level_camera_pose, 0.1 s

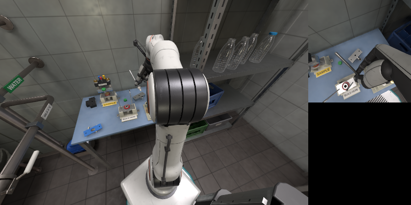R -116 412 613, -60 76 -24, 35 52 78, 0, tips 21 56 176, 23 81 178, 9 64 89, -14 61 79, -31 59 72. Base. Camera 1461, 0 70 71, 100 0 0
R471603403440576476535552578000t500500500i500500500m500500500r500500500l500500500 B500500500

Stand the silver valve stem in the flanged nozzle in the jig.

R467597400432568472513549586000t501509497i501492498l501500500
